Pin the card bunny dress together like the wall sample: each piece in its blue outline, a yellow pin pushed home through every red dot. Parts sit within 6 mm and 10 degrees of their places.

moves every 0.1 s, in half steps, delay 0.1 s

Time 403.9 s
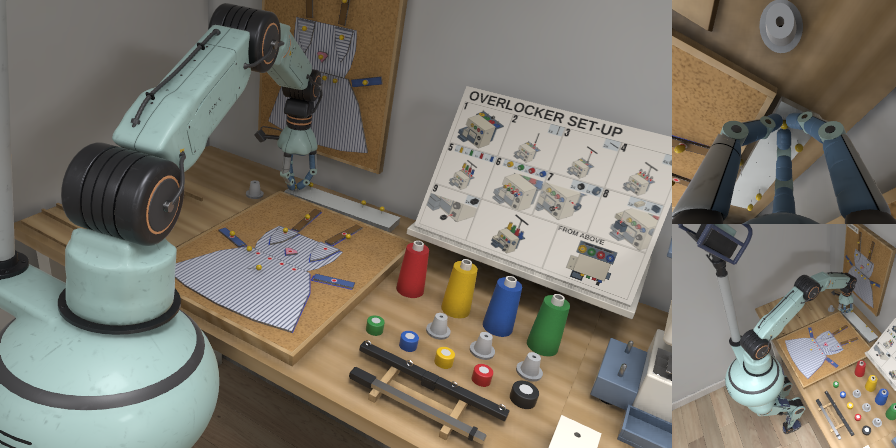C530 R485663584500600500552500585007t500490647i510506648m489506647e463561510

R500500500t500503498i494497496m505497497
Rt500506496i490494493m509495494
Rt500509495i488493493m511494493
hold
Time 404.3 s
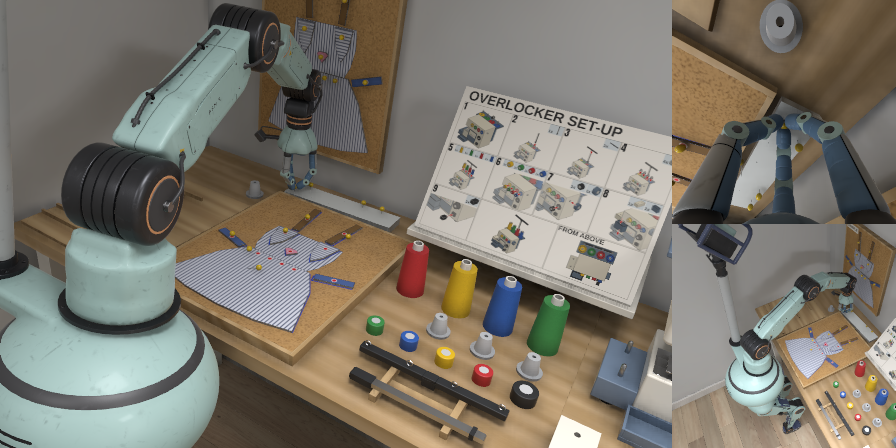C530 R485663584500600500552500585004t500491646i509505646m490505646e463561510

Ri489494494
hold
Rt500507496
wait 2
Rt500504498i494497497m505497497
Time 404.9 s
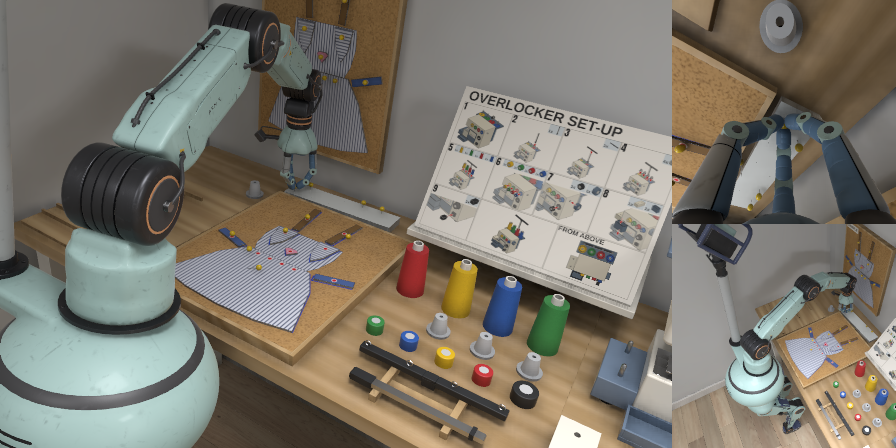C530 R485663584500600500552500585004t500491646i509505647m490505646e463561510

Rt500500501i499500500m501500500
Rt500498500i502501500m498501500
Rt500496500i504502500m497502500
Rt500496499m496502499
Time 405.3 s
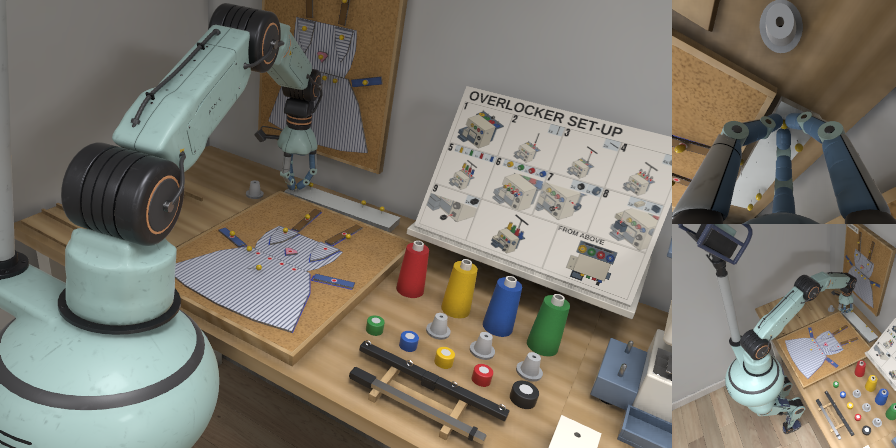C530 R485663584500600500552500585009t500489646i511506647m488506646e463561510

Ri503502500m497502500
Rt500497500i503502500m499501500
hold
Ri501501500m500500501
R502500501
R503498500t500499500
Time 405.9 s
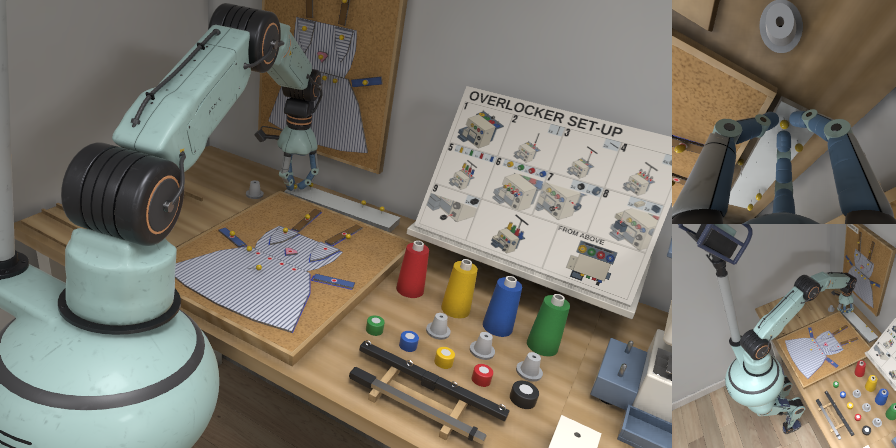C530 R485663584500600500552500585017t500484646i514508647m486508646e463562510

hold
hold
Rt500504500i495497500m505497500
hold
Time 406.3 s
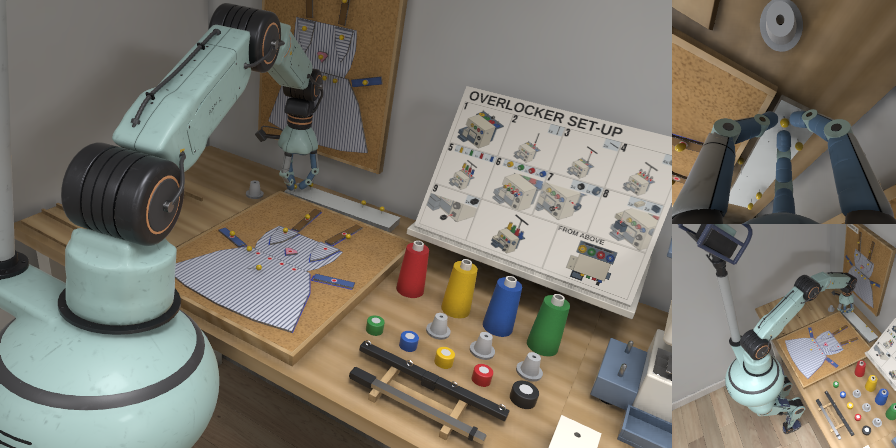C530 R486663584500600500552500585016t500484646i514508647m486508647e463561510

Rm505497500
Rt500504500i495497499m505497499
Rt500504500i495497499m506497499
Rt500504500i499500499m501500499
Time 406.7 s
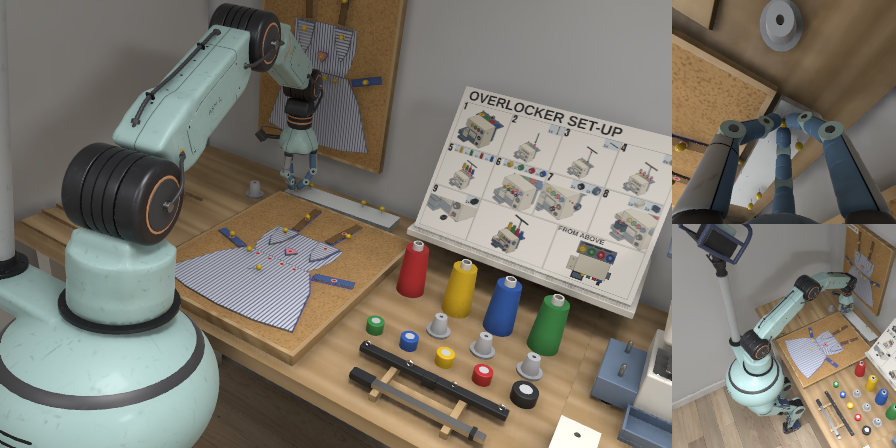C530 R486663584500600500552500585006t500489647i510505647m490505647e463561510

Rt500502499i496498498m505498498
Rt500504497i491496495m509495495
Rt500507495i487493492m513493492
Ri488494493
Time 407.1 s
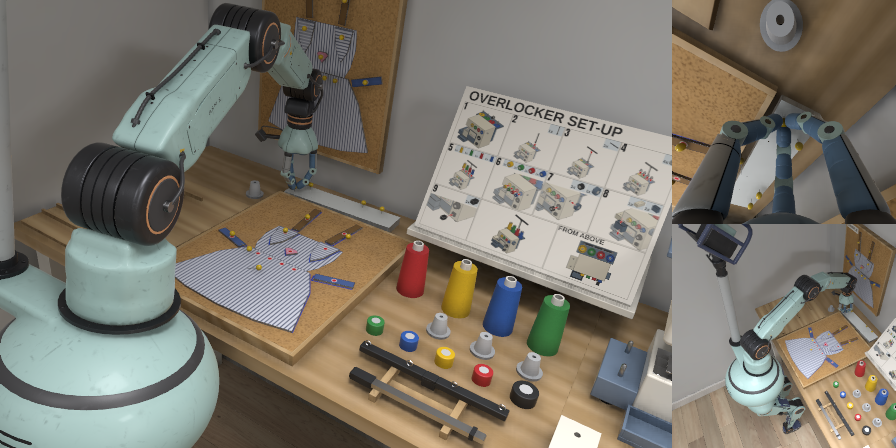C530 R486663584500600500552500585003t500490646i509504646m492504647e463561510

Rt500506497i490495494m510495494
R500506500t500502500i496498498m505498498
hold
hold
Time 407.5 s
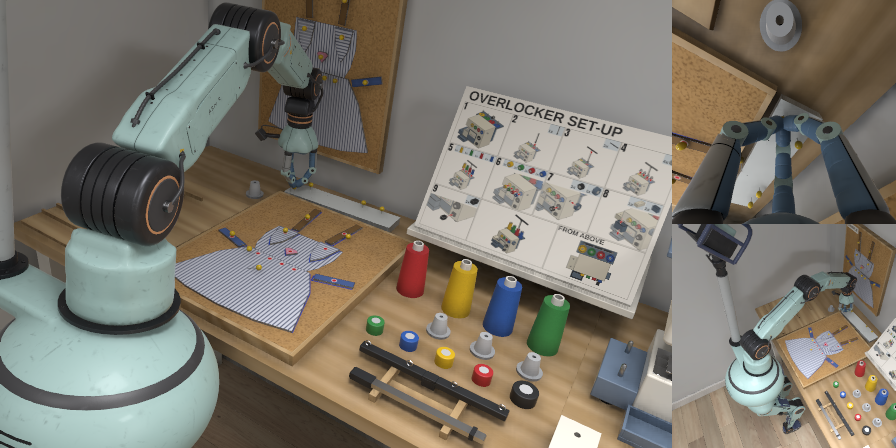C530 R486662584500600500552500585000t500492645i506503645m494502645e463561510

Rt500501499
Rt500502499i495498498
hold
R500500500
hold
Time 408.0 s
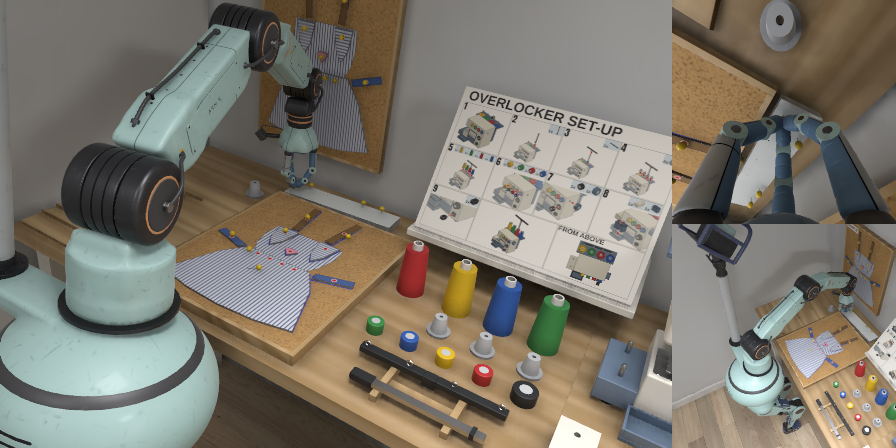C530 R486662584500600500552500585000t500491645i506503645m494503646e463561510

hold
hold
hold
R500500500
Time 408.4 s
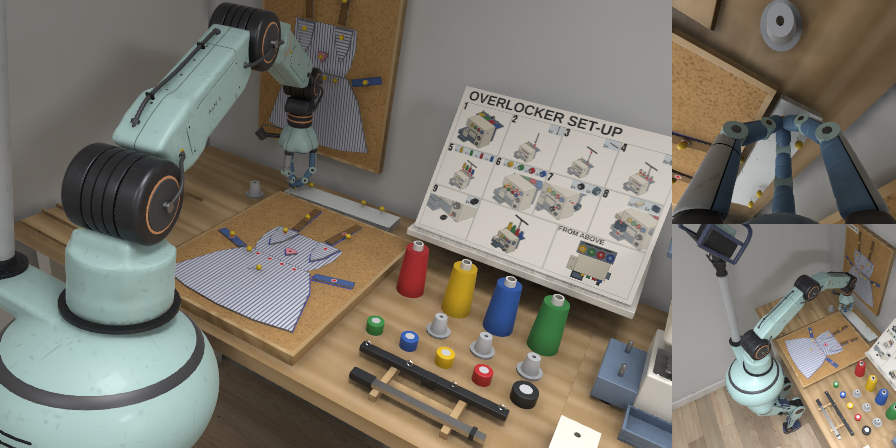C530 R486662584500600500552500585000t500491645i506503645m494503646e463561510

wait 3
Rt500501499i497499498m503499498
Rt500499501i500501500m500501500
Rt500492501i507505501m493505501
Rt500493501i507505501m493505501
hold
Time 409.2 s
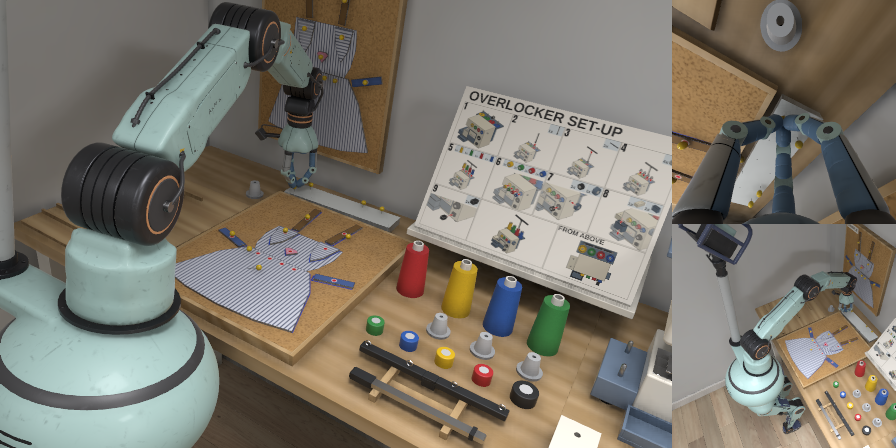C530 R486662584500600500552500585007t500487646i509505646m491505646e463561510

hold
Ri502501500
R500504500
R500508500
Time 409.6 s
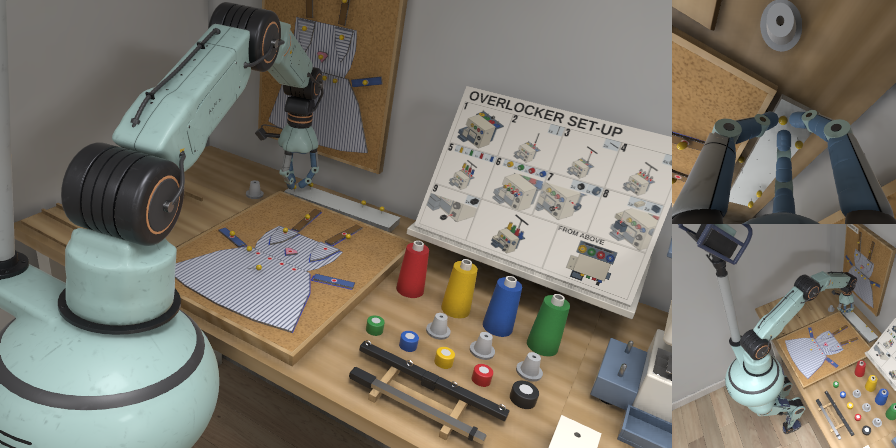C530 R486662584500600500552500585016t500484646i514508646m486508647e463561510

hold
hold
Rt500504500i496498500m505497500
hold
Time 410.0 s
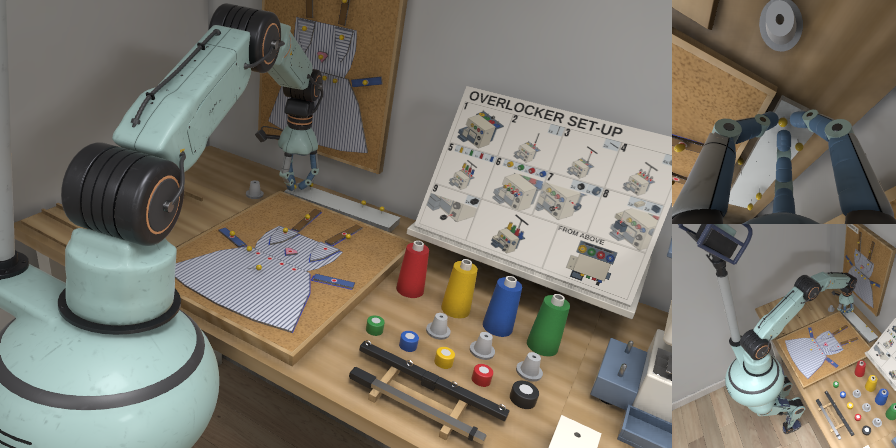C530 R486663584500600500552500585015t500484646i514508646m487508647e463561510

Rt500505500i496498500
Rt500505500i496497500m505497499
Ri496497500m505497500
Rt500501499i499499499m502499499
